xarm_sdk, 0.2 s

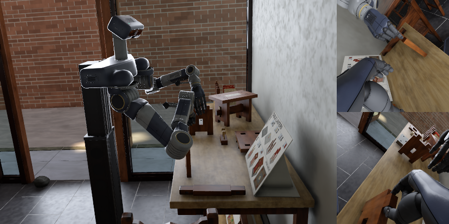R 310 82 999, 0 0 -100, -5 100 0, 13, tips 15 27 124, 15 65 125, 6 45 63, -10 43 56, -22 42 51. L 379 286 1053, 22 0 -97, 0 100 0, 92, tips 15 6 124, 21 -100 125, 4 -101 125, -12 -101 122, -28 -100 104. Base. Camera 421 -1505 1565, -12 95 -28, 99 10 -6
right.set_servo_cartesian([310.2, 81.5, 998.9, 179.9, 0.0, -177.3])
right.set_gripper_position(118)
right.move_thumb(14.6, 26.9, 124.2)
right.move_index(14.9, 65.3, 125.1)
right.move_middle(6.3, 45.0, 62.8)
right.move_ring(-10.4, 43.3, 55.5)
right.move_little(-22.1, 42.2, 50.7)
left.set_servo_cartesian([378.8, 286.4, 1053.2, -179.9, 12.9, 179.9])
left.set_gripper_position(814)
left.move_thumb(15.3, 6.5, 123.9)
left.move_index(21.0, -100.1, 125.2)
left.move_middle(4.1, -100.9, 125.2)
left.move_ring(-12.4, -101.4, 121.6)
left.move_little(-28.1, -99.9, 104.1)
base.move(0.0, 0.0, 0.0)

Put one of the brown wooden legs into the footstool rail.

right.set_servo_cartesian([310.8, 81.6, 996.4, 179.9, -0.2, -177.5])
right.set_gripper_position(0)
right.move_thumb(16.1, 34.4, 122.2)
right.move_index(15.9, 57.3, 123.1)
right.move_middle(6.3, 44.3, 62.5)
right.move_ring(-10.7, 43.6, 55.4)
right.move_little(-21.4, 41.3, 51.4)
left.set_servo_cartesian([379.1, 286.5, 1053.1, -179.9, 12.9, 179.9])
left.set_gripper_position(808)
left.move_ring(-12.5, -101.9, 121.6)
base.move(-0.1, 0.0, 0.0)
